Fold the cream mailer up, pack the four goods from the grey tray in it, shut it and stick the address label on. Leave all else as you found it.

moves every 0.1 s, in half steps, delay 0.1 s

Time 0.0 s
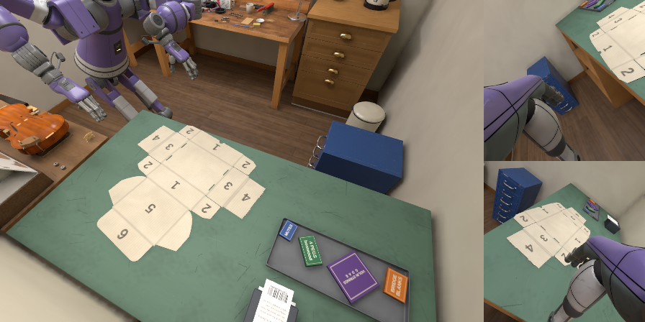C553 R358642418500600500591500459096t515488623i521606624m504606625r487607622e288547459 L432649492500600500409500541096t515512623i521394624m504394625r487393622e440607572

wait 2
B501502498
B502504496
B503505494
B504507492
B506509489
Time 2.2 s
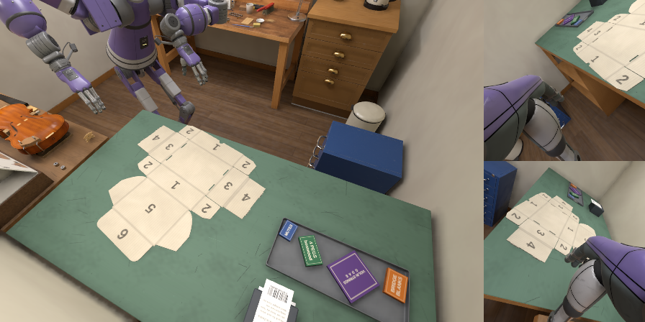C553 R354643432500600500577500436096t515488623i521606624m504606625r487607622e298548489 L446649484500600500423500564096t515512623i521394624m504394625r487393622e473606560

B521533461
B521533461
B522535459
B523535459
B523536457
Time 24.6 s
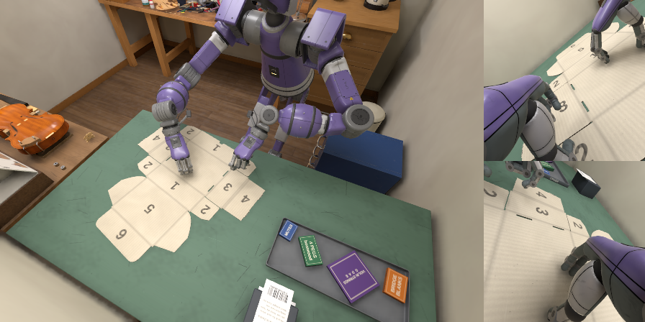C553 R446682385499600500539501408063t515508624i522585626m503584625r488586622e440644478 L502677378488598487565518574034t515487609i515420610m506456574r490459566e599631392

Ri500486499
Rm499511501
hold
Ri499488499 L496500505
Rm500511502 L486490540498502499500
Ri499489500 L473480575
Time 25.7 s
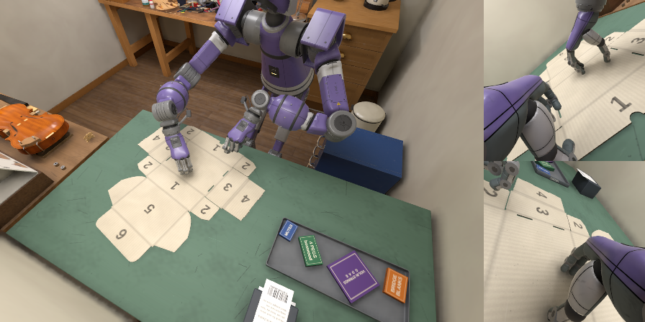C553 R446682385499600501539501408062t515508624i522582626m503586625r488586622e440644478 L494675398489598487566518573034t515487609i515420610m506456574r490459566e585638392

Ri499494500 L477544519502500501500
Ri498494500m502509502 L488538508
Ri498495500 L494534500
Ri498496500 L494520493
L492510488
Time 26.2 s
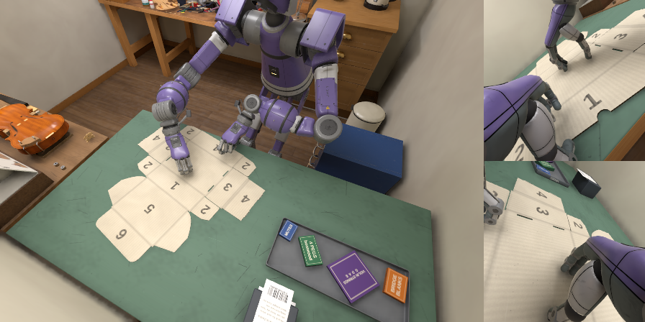C553 R446682385499600501539501408062t515508624i522583626m503586625r488586622e440644478 L488685404489599487566517573034t515487609i515420610m506456574r490459566e579644395

Ri498497500 L488504486
L489502485
Ri498498500 L492502488
Rm502507502 Lt501498500
Ri499499500
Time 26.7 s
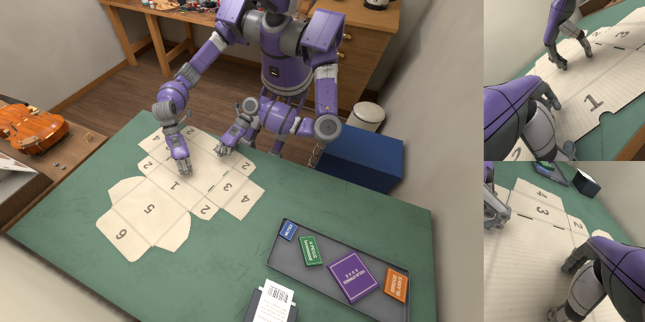C553 R446682386499600501539501408063t515508624i521583625m504587625r488586622e440644479 L487686402489599488566517573036t515489609i515420610m506456574r490459566e578644395

Ri499500500m503506502
L495502491t501497500
Ri499501500 L495494491t501496500
Rm502505502 L493486491
Ri499502500m502505502 L491474490t500495499
L488466486t500494498e490480487
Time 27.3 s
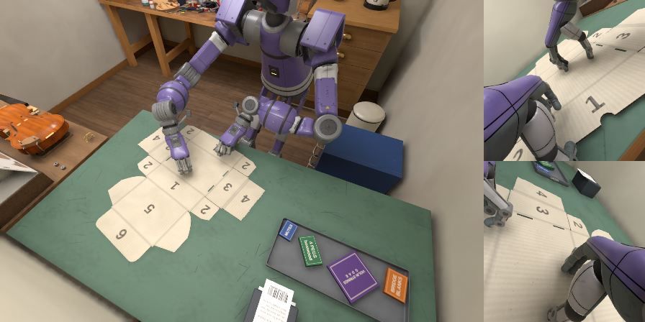C553 R446682386499600501539501408063t515508624i521583625m504587625r488586622e440644479 L487684401489599488566517573037t516490611i515420610m506456574r490459566e578644395

Ri499503500m502504502 L485460479
Ri499503500 L477454471t500493497
Rm502502502 L470456464
Ri500502500m502501502 L464460457t503492496
Rm502500502 L457472447
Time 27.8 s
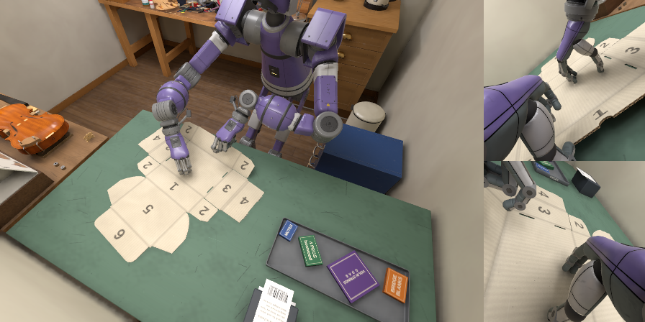C553 R446682385498600500539501408065t515508624i519585625m504590625r488586622e440644479 L484674397489599488567517573036t513489610i515420610m506456574r490459566e575639392

Ri501501500m502499502 L455486442
Rm502498503 L452504439t504495499e476486494
Ri502501501m502497503 L456514440t504497500e477490497
Rm502497503 L461516447t502498501e478496500
Rm502496503 L465524453t501499501e480502502
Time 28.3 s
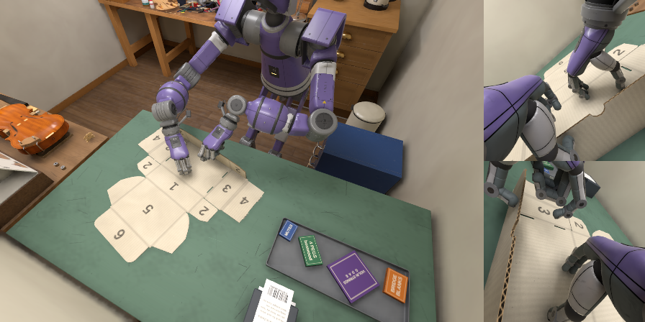C553 R446682385498600500539501408064t515508624i520585625m504589625r488586622e440644479 L473670383489599488566517573031t517484607i515420610m506456574r490459566e569634390

Ri502502500 L470530462t500499502
Rm502495502 L480528470t500500502
Ri502503500 L503510488t499500502
Rm501494502 L526492504t498500502
Ri500501500 L552482515t497500502
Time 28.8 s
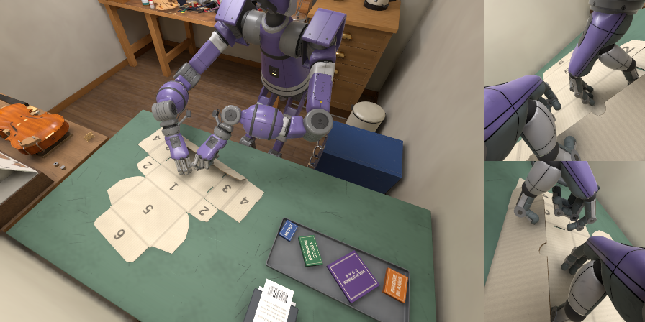C553 R446682385498600500539501408065t515508624i522586626m504588625r488586622e440645479 L469674377489599487566517573032t518485609i515420610m506456574r490459566e565635390

Rm501494502 L569482516t497501501
Rm501493502 L579492509
L582506502e583490498
Ri499500500 L582516491
L576520484
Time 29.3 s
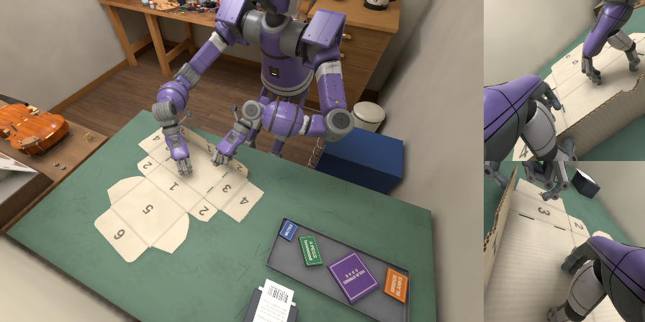C553 R446682385499600500539501408064t515508624i522586626m504587625r488586622e440645478 L488672379488598487566518573033t515486610i515420610m506456574r490459566e582634389

Rm502493501 L571526480t500501499
Rm502492501 L560528480
L538520488
L513508495
hold
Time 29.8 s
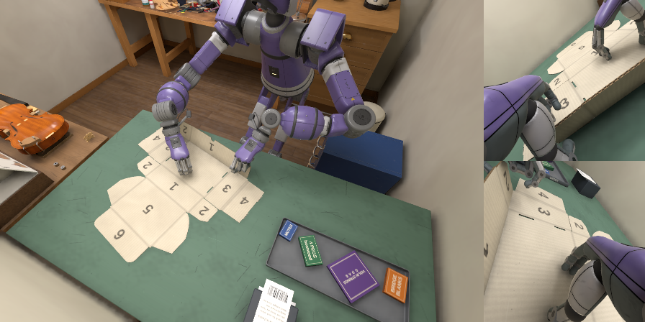C553 R446682385499600500539501408064t515508624i521586626m503587625r488586622e440645478 L502677376488598487566517573034t515487609i515420610m506456574r490459566e600632392

Rm503492501
Rm503491501
Ri499500499
L498506490500508500500
L494518474500520500500
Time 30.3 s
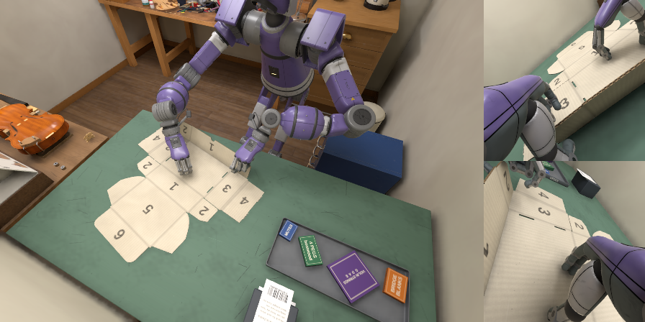C553 R446682385499600500539501408064t515508624i521586625m505586625r488586622e440645478 L502677376488598487567517573034t515487609i515420610m506456574r490459566e600632392

L486518460500528500500
Ri500500501m501493502 L473504456500530500500e492476488
L460492460500532500500
L450486468500532500500
Ri501499500 L448488480500534500500
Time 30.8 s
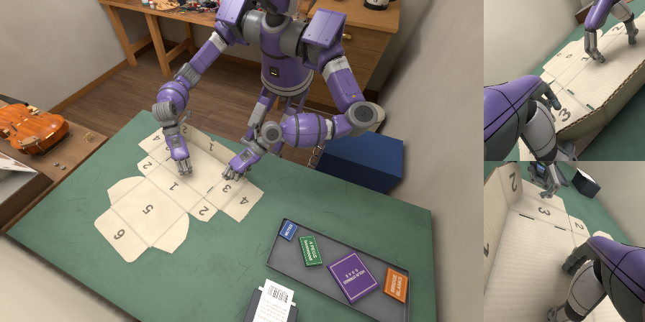C553 R446682385498600500539501408063t515508624i520586625m505586625r488586622e440644478 L496678366486599491583517553034t515487609i515420610m506456574r490459566e599627390

Ri501499500 L449490492500534500500t500499500
Rm500493501 L450492501500534500500
L453496509500534500500
L454500516500536500500t500499500
L456502518500536500500
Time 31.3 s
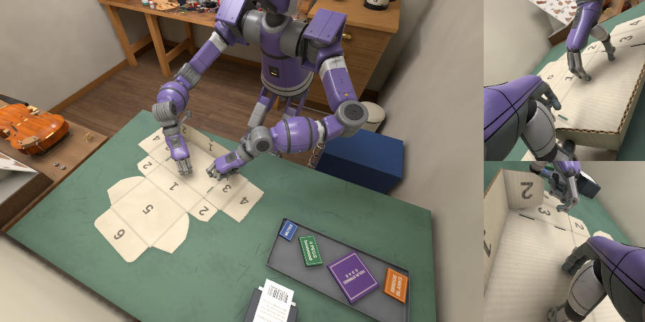C553 R446682385499600500539501408063t515508624i521586625m504585625r488586622e440644478 L483676366484599495595517525034t515487609i515420610m506456574r490459566e588623386

Ri501499501 L458502524502534501500
L462504528502534501500
L466506534500534500500e464502498
Ri502499500 L471510538500534500500e467506501
L476512542500536500500e470512505
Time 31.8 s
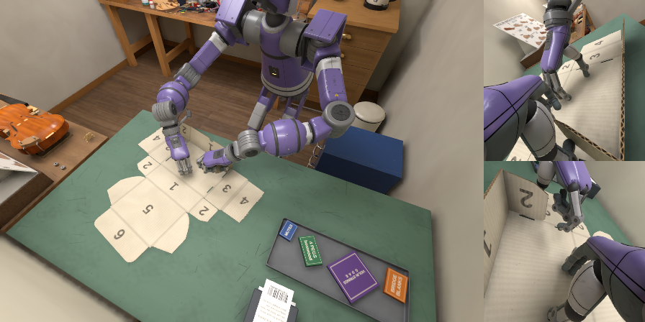C553 R446682385499600500539501408063t515508624i520586626m504585625r488586622e440644478 L474677374483598501598517495034t515486609i515420610m506456574r490459566e578623385

L480514548500536500500
L489516552500534500500
L497518553500530500500
L500514541500524500500t501500500
Rm500494501 L500506515500514500500
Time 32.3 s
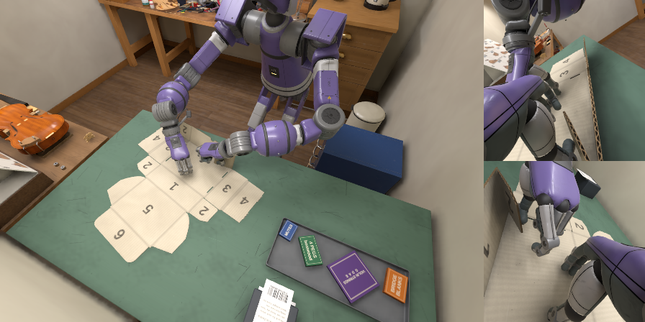C553 R446682385499600500539501408063t515508624i522585625m504585625r488586622e440644478 L471680387483598506592517466033t515486609i515420610m506456574r490459566e572627387

Ri500499500 L498492480
L492476440500500500500
L492464416495494502500
L494462411488490504500e490474492
Rm501495502 L504476408484490506500e499478493
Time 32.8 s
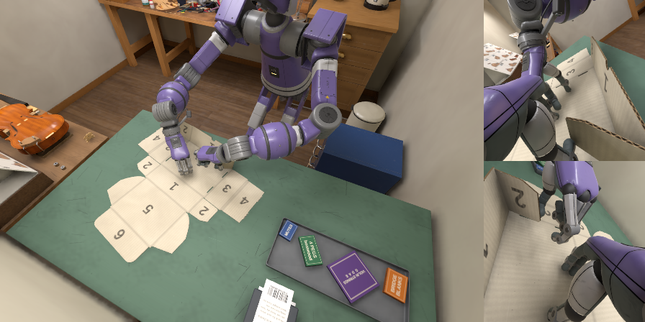C553 R446682385499600500539501408063t515508624i521585625m504585625r488586622e440644478 L470675376482598503592518464033t516486609i515420610m506456574r490459566e568626387

L512494403482490506500
L522510396482490506500
L525520398485492505500
Ri500499501 L517526403482494506500
L502532408480494507500
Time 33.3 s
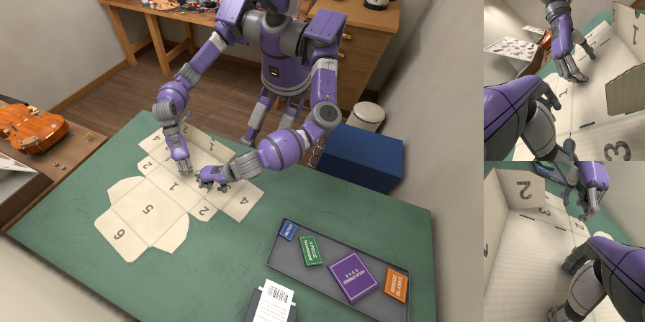C553 R446682385499600500539501408063t515508624i521586625m504585625r488586622e440644478 L475675350478597488593518469033t516486609i515420610m506456574r490459566e567624386

L491536414478494506500
L484536424478496506500
Ri499499500m501495501 L486528446483498504500
L489516474490498502500
hold
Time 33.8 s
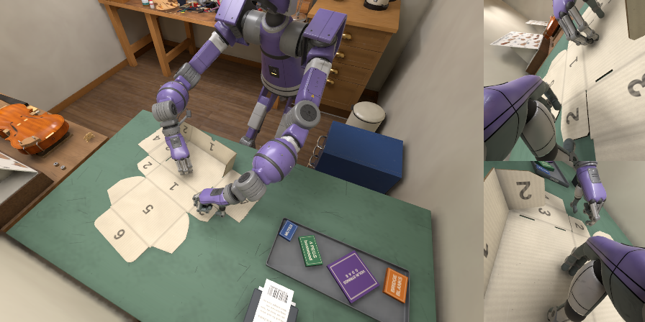C553 R446682385499600500539501408063t515508624i521586626m504586625r488586622e440644478 L473682332473592472593518469033t516486609i515420610m506456574r490459566e552626390

hold
L499502497
Ri499499499 L497508497
L495520496
Rm502495501 L490522502
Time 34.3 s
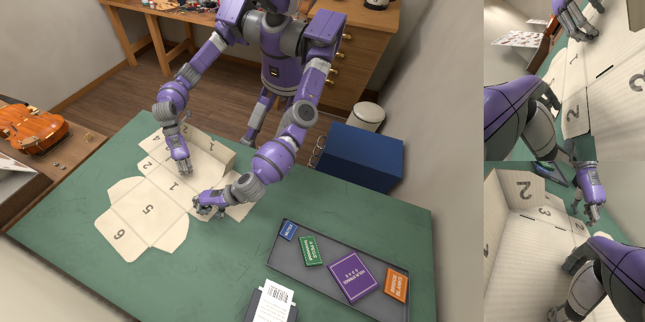C553 R446682385499600500539501408063t515508624i521586625m504585625r488586622e440644478 L472683331473592471593518469033t516486609i515420610m506456574r490459566e550626391

Ri500499500 L486514507
L484506508
Rm502496502 L485502509t500501500
Ri500499501 L489502506
Lt500499500
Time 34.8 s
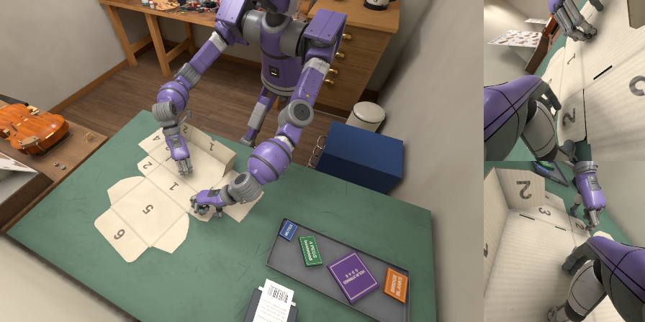C553 R446682385499600500539501408063t515508624i521585625m504585625r488586622e440644478 L470685333473592471594517469035t515488610i515420610m506456574r490459566e547627393

L492496503503500503500
L494486504504500510500
L494474504505500515500t501497499
L491466505506500516500
L485460509506500516500t502496498
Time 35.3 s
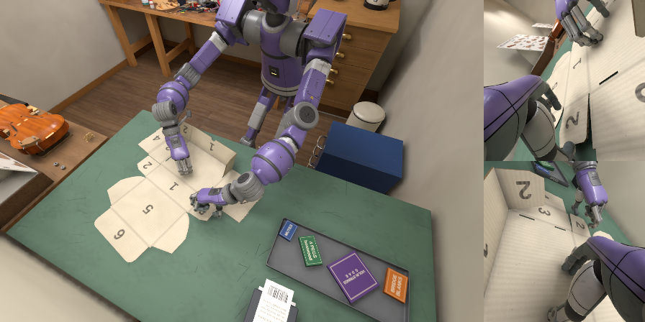C553 R446682385499600500539501408063t515508624i521585625m504586625r488586622e440644478 L470681333467590472592524470036t514489611i515420610m506456574r490459566e551628391

L479458513508500518500e527500492
L473456519508500523500
Ri500501500 L465458527510502528500t503496498
Rm501499501 L458466532507500525500
L449480539505500515500
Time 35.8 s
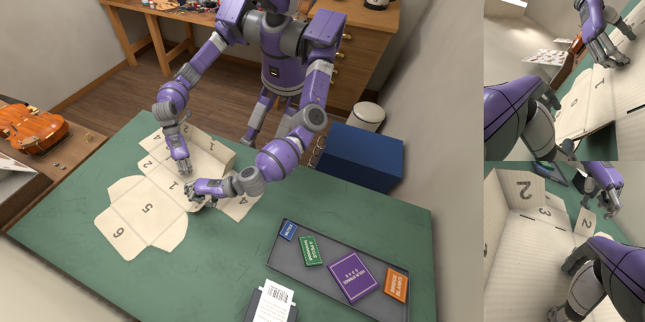C553 R446682385499600501539501408062t515508624i521584625m505584625r488586622e440644478 L464669337451584478586543472032t514485608i515420610m506457574r490459566e558629390

Ri500502500 L444494540t503500500
Rm500500502 L444500540t502501501
L447512539503502499500t501501501
Rm500500502 L450524536502502496500
Ri500502501m500501502 L451538529500502489500t500501501
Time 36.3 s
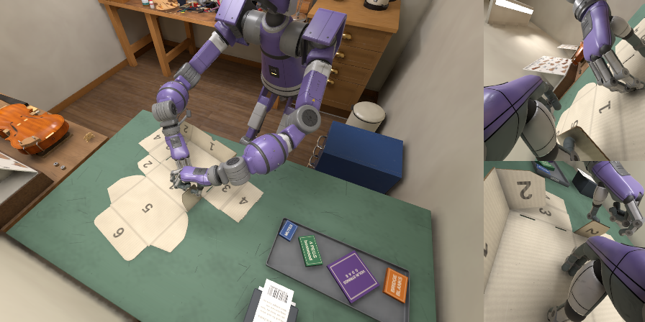C553 R446682385499600501539501408062t515508624i521585625m504584625r488586622e440644478 L450669348448583480584546472033t517485608i515420610m506457574r490459566e554632392

L457546521498502480500t499501501
L463548515496502474500
Rm500501502 L473548513495500476500t498501501
Ri500502500m500502502 L490524502494500482500
L508482490496500488500
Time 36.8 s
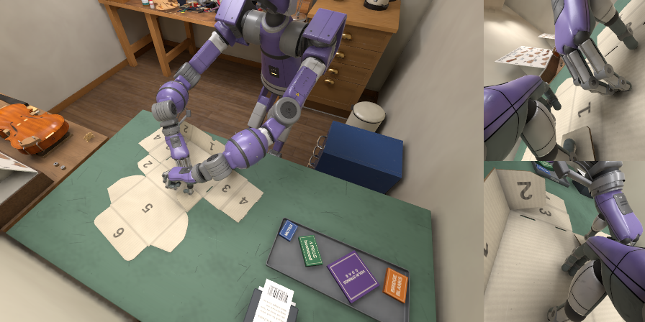C553 R446682385499600501539501408062t515508624i521585626m504584625r488586622e440644478 L442680354463590478591530470034t516487610i515420610m506457574r490459566e538629398

Ri501503500 L524446473498498490500e534462466
L538430462498498490500
L551438456499500491500
Rm500503501 L566458456501502492500
Rm500503502 L581476456506502492500t500500499
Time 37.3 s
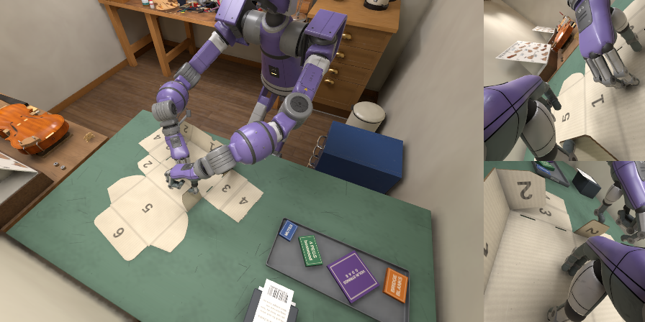C553 R446682385499600501539501408062t515508624i521585625m504585625r488586622e440644478 L452666346471593475593521470034t515487610i515420610m506457574r490459566e544620391

L596488456511502489500
L605500461513504490500
Rm499503502 L612512466513504495500e572500483
L611530477510502496500e580510484
L608542486510502496500e583518493
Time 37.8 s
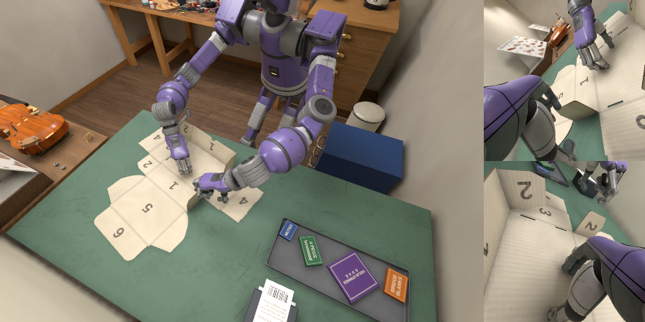C553 R446682386499600501539501408063t515508624i521585625m504585625r488586622e440644478 L479665337477596484593518469034t515487609i515420610m506457574r490459566e561618386

Rm499504502 L599552496508502497500e576526499
L589558500508500497500e569526505
L573560507508500497500
L558558511507502499500
Ri502503500 L540544508
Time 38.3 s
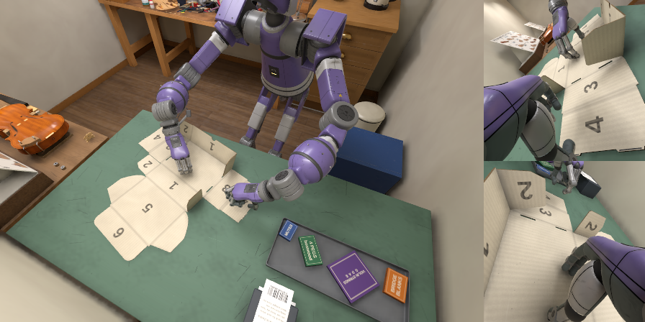C553 R446682386499600501539501408063t515508624i521585625m504585625r488586622e440644479 L503678338479597491594517470034t515487609i515420610m506457574r490459566e580624386

Rm499505502 L518522503503500499500
hold
L497502497
hold
hold
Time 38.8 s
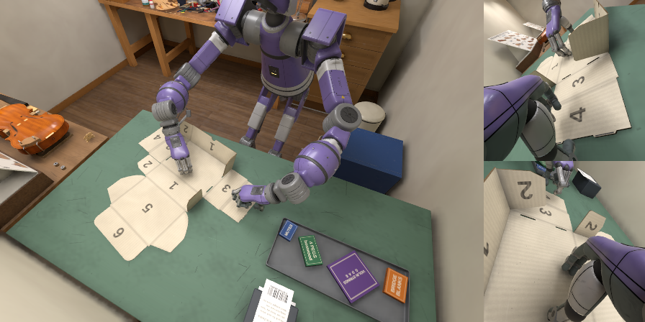C553 R446682386499600501539501408063t515508624i521586625m504585625r488586622e440644479 L506682339479597492594518469034t515487609i515420610m506457574r490459566e584627387

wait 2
L497504497
hold
Ri502502501 L498504499
Rm499505503 L498504499
L499504497
Rm499506502
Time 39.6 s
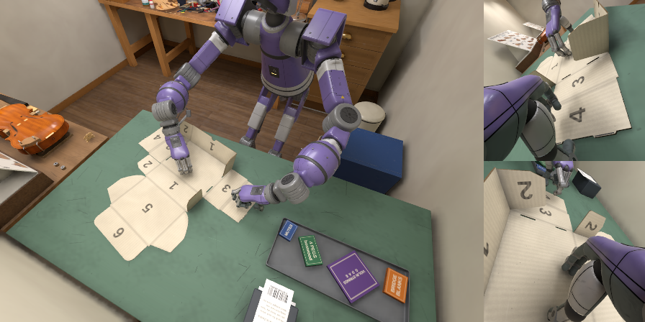C553 R446682386499600501539501408063t515508624i521586626m504585625r488586622e440644479 L506683339479597492594518469034t515487609i515420610m506457574r490459566e584627387

L497514497500502500500
L492522499
Ri502502500 L488520502500502500500
L488512502
Rm498506502 L487506505
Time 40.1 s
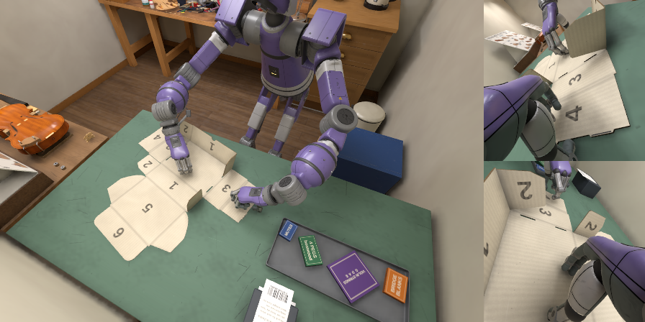C553 R446682386499600501539501408063t515508624i521586626m504585625r488586622e440644479 L505686340479597492593518468034t515487609i515420610m506457574r490459566e582628387

L486504507
L490504504
Ri502501500
Rm499507502 L493504501t501498500
hold
Lt502497500
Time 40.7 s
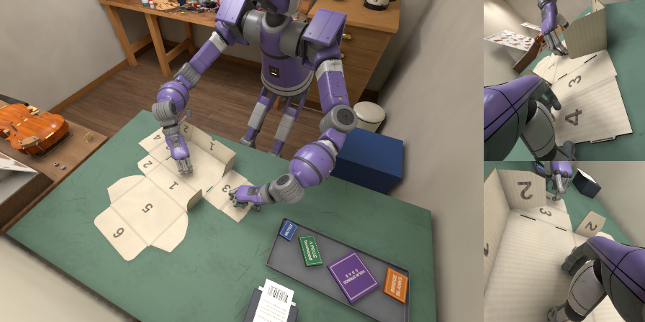C553 R446682386499600501539501408063t515508624i522586625m504585625r488586622e440644479 L504686341479597492593517468035t514488610i515420610m506457574r490459566e582629387

Ri501501500 L493496501502502505500
Rm499508502 L493486501504502510500t502497500
L493476501505500513500t502496499
L491472505507500514500
L488466508507500514500t502495498
Ri501500500 L482462512508500516500
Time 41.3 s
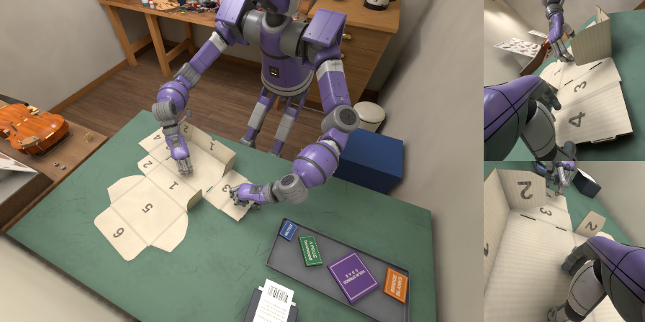C553 R446682386499600501539501408063t515508624i522586625m504585625r488586622e440644479 L504681341472596494591525468036t515489611i515420610m506457574r490459566e584629388

Rm499509502 L473460517509500521500t503494498e513498501
L466460525510500524500t503494498
Ri500500501 L454466533509500521500
L450476537508502518500t503495499
L456500534507502514500
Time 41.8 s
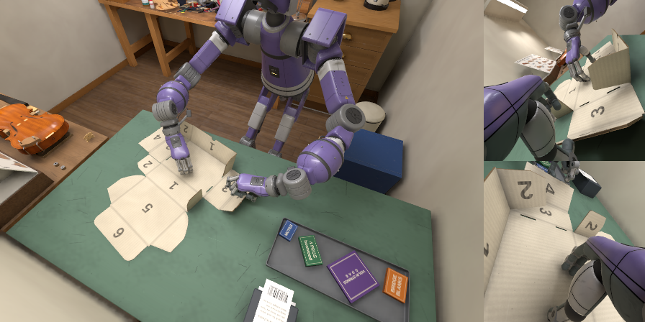C553 R446682386499600501539501408063t515508624i522586625m504585625r488586622e440644479 L498669345456590500586542471032t515485608i515420610m506457574r490459566e588628388

Ri500499500 L470516520505500513500t502499500
Ri500498500 L488542508506500516500t502499501
L498558499507500520500t501499501
Rm500509503 L496528500
L491482505
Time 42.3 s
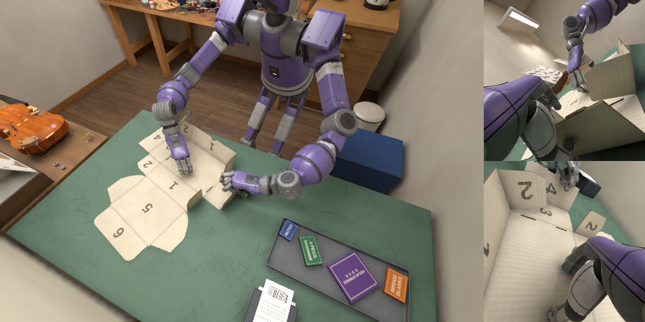C553 R446682386499600501539501408063t515508624i521586625m503585625r488586622e440644479 L492674350444583504579555472033t516486609i515420610m506457574r490459564e585636391

L484448508503500503500r501501501e515480491
Ri500498501 L478438512506500507500t501497500e514480493
L470442520e508484492
Rm500510503 L461446527502500501500r500501499e503482493
Ri499498500 L452458532498500495500t502495499e496476490
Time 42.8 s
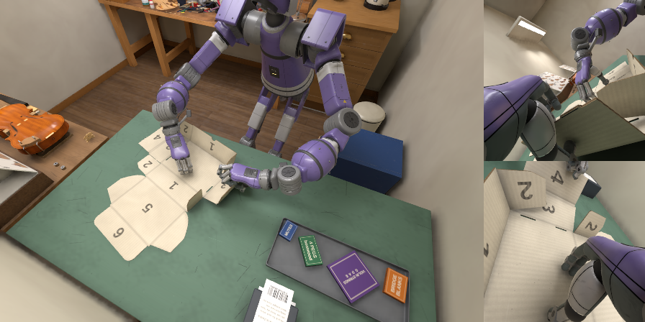C553 R446682386499600501539501408063t515508624i521586626m504585625r488586622e440645479 L489663353441580506577558473035t515488610i515420610m506457574r490459567e588633390

Rm500511502 L446466536498500488500
L443476539496498483500r500501499
L443482539495498481500t502495499r500501499
L449486535495500485500
L461486525498500488500t503495499
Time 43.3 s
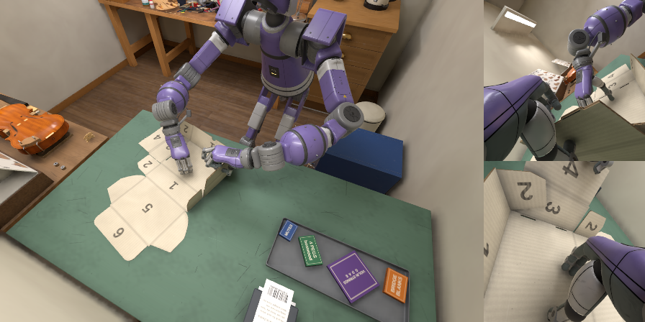C553 R446682386499600501539501408063t515508624i521586626m504585625r488586622e440645479 L477654362451587502583547471034t516487610i515420610m506457574r490460566e584625386

Ri499497500 L494480498497500486500
R500530506 L531472467493498480500e505452489
R500506506m501511502 L554468449491498475500e513446490
R500484506 L553466451493500475500r500499501e508450492
R501480503i500499500 L533478468496500483500t500501500
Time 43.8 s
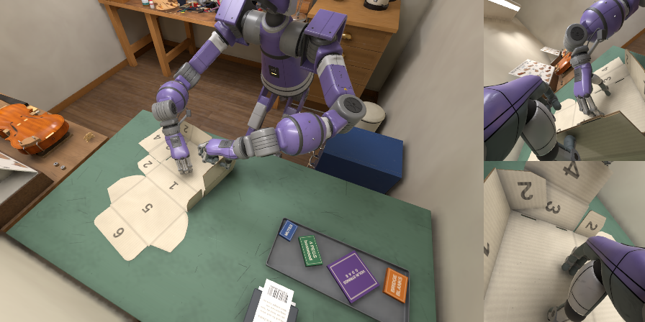C553 R446682386499600502539503408064t515508624i521585625m504588626r488586622e440644479 L480648360466594496590532469030t518483609i515420610m506457574r490461565e582615384

Ri501501500m500498500 L514490488t498503500
Ri501502500m500492499 Lt497504500
Rm499491498
Ri500501500
Rm500497499
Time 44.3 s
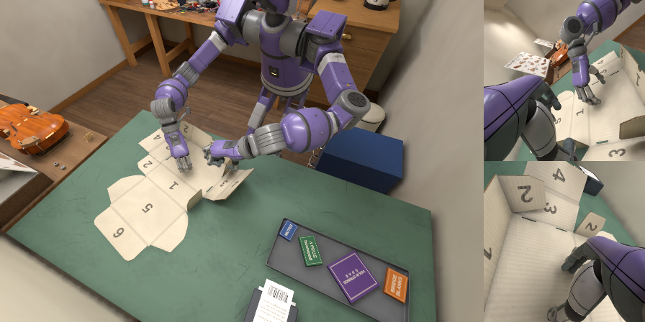C553 R446679387498600506539506408064t515508624i521585626m504589626r488586622e439642477 L484645356472596495592525468033t516486609i515420610m506457574r490460566e582611383

L501500503
hold
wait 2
Lt500500502i500499502m500500501
Lt501504508i500493509m500499512r500501505
Lt501512513i502484514m499488532r499499524
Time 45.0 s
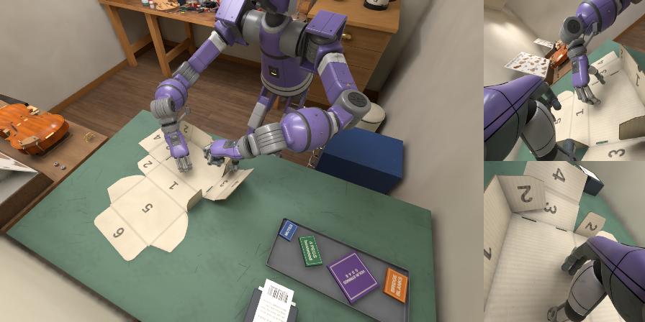C553 R446679387498600506539506408063t515508624i521585625m504586625r488586622e440642477 L484645356472596495592525469034t516487609i515420611m506457574r490460566e583611383

Lt500520512i503479511m498459546r497473550
Lt497520507i505484505m498446539r496446550
Lt501513502i502494501m499455519r498436530
Lt500505500i503497500m500474503r500462508
Lt500503499m500486499r501483498
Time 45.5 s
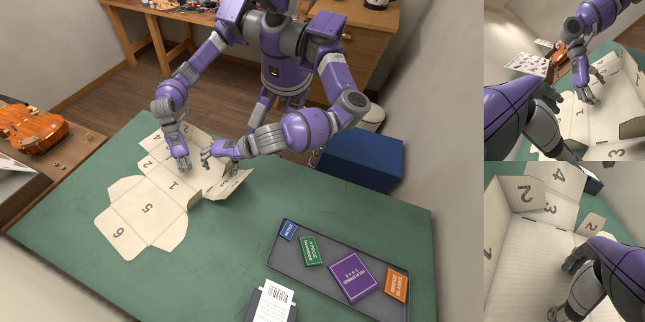C553 R446679387498600506539506408063t515508624i521585625m504586625r488586622e440642477 L484645356472596495592525469093t515510624i519396624m504407626r487414624e583611383

Lr500492498
Lm500496500
Rt500499500i499502500m500498500
Rt500494501i498508501m500484494r500490498 Lr500499500
Rt500487501i496515500m501467477r500472487
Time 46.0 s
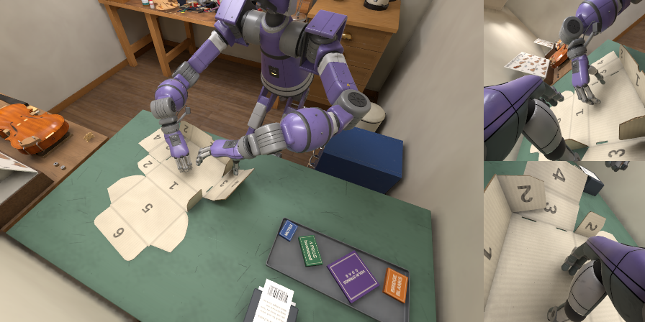C553 R446679387498600506539506408063t515508624i521586626m504585625r488586622e440642477 L484645356472596495592525469096t515512623i521394624m504394625r487393621e583611383

Rt500483499i495514499m501463460r502457464
Rt501486498i496512497m501475458r503465451
Rr502483459
hold
Rt500499500m501499496r500501493
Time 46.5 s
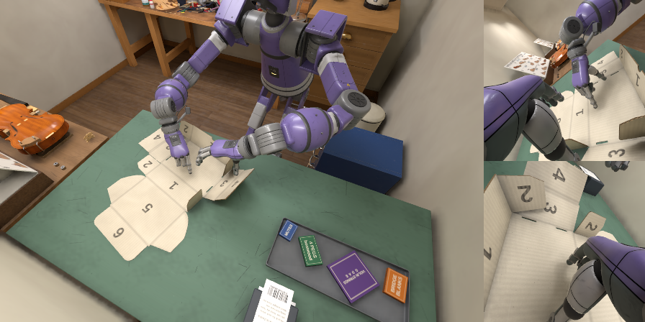C553 R446679387498600506539506408071t515489623i515604624m506544579r490540574e440642477 L484645356472596495592525469096t515513623i521394624m504394625r487393622e583611383

hold
Rr500500499
Rm500500499
R498494506498504499500t500505501i500488502 L494502504500500496500t500489502i500505501m500505500r500505500
R492480518493512497500t500510501i500483500 L482504512501498492500t500483502i500510501m500511500r500511500
R484468532487520495500t500511501i500483496 L468506519504496486500t500483501i500512501m500512500r500512500
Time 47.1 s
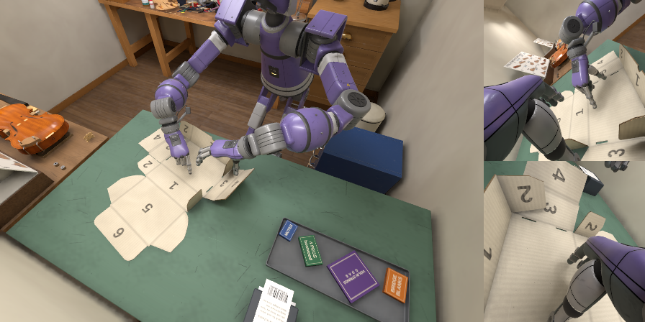C553 R446679387498600505538506408070t515489623i515603624m506543574r490540566e439642478 L484645356474596495592524469096t515511623i521395625m504395625r487394622e582611383

R480458544484526496500t500511500i500487489 L457508525505494483500t500488500i500512500m500512500r500512500
R478450552483530495500t500511495i500495493 L451510529504494480500t500496500i500510500m500511500r500511500
R479448556480534496500t500512487i500496492 L449512533505492478500t500497500i500504500m500505500r500505500
R481454557482534497500t501511490i500499500 L452514532506492481500i500504500m500505500r500505500
R482460560486534498500t500513499i501489495m500500498r500500498 L456516532505490483500t500494500i500501500m500499500r500502500e446482505
